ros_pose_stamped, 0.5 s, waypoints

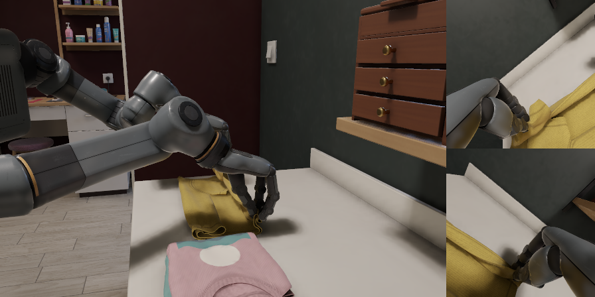R 674 -15 44, 18 8 -98, 91 36 20, 0, tips 15 39 124, 24 49 125, 6 52 126, -13 47 121. L 568 191 79, 18 8 -98, -91 -36 -20, 0, tips 15 -39 124, 24 -50 125, 6 -51 126, -13 -47 121. Base. Camera 706 -634 310, -15 96 -24, 99 15 -1
right_pose: {position: {x: 0.6738, y: -0.0152, z: 0.0439}, orientation: {x: 0.560, y: 0.822, z: 0.084, w: 0.054}}
right_gripper: {position: 0.0000}
right_thumb: {thumb_x: 0.0146, thumb_y: 0.0388, thumb_z: 0.1245}
right_index: {index_x: 0.0237, index_y: 0.0495, index_z: 0.1246}
right_middle: {middle_x: 0.0056, middle_y: 0.0517, middle_z: 0.1262}
right_ring: {ring_x: -0.0126, ring_y: 0.0473, ring_z: 0.1210}
left_pose: {position: {x: 0.5676, y: 0.1909, z: 0.0786}, orientation: {x: -0.822, y: 0.561, z: -0.054, w: 0.085}}
left_gripper: {position: 0.0000}
left_thumb: {thumb_x: 0.0149, thumb_y: -0.0393, thumb_z: 0.1244}
left_index: {index_x: 0.0237, index_y: -0.0501, index_z: 0.1248}
left_middle: {middle_x: 0.0056, middle_y: -0.0505, middle_z: 0.1257}
left_ring: {ring_x: -0.0126, ring_y: -0.0475, ring_z: 0.1208}
base: {forward: 0.0000, left: 0.0000, turn_left: 0.000}

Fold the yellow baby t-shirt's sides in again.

right_pose: {position: {x: 0.6649, y: -0.0190, z: 0.0363}, orientation: {x: 0.557, y: 0.818, z: 0.123, w: 0.080}}
right_thumb: {thumb_x: 0.0236, thumb_y: 0.0838, thumb_z: 0.0989}
right_index: {index_x: 0.0217, index_y: 0.0243, index_z: 0.1108}
right_middle: {middle_x: 0.0056, middle_y: 0.0353, middle_z: 0.1171}
right_ring: {ring_x: -0.0130, ring_y: 0.0472, ring_z: 0.1211}
left_pose: {position: {x: 0.5407, y: 0.1802, z: 0.0517}, orientation: {x: -0.817, y: 0.558, z: -0.078, w: 0.122}}
left_thumb: {thumb_x: 0.0241, thumb_y: -0.0835, thumb_z: 0.0981}
left_index: {index_x: 0.0218, index_y: -0.0250, index_z: 0.1110}
left_middle: {middle_x: 0.0056, middle_y: -0.0349, middle_z: 0.1167}
left_ring: {ring_x: -0.0121, ring_y: -0.0476, ring_z: 0.1204}
